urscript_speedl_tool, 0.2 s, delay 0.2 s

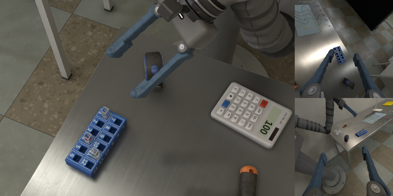R -185 662 905, 51 49 -71, -82 3 -57, 124. L -37 697 456, -68 68 -27, -48 -14 87, 70. Camera 934, -1 87 50, 100 1 0

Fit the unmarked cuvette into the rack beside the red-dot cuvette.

speedl(in_tool([0.000, 0.000, 0.000, 0.00, 0.00, 0.00]), a=5) # right
rq_move(0) # right
speedl(in_tool([-0.071, 0.054, 0.137, 0.46, -0.33, -0.39]), a=5) # left
rq_move(168) # left
